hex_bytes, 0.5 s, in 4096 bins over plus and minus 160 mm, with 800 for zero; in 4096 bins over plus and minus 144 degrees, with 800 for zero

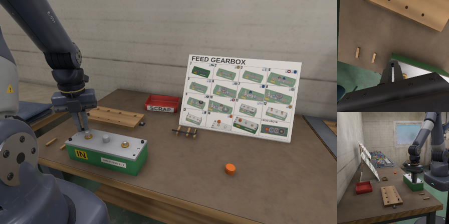R -271 315 462, 0 100 0, 94 0 34, 9. Base. Camera 394, 1 48 88, 100 -2 0

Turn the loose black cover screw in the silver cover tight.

8008008007FF7FF803D1E800800800
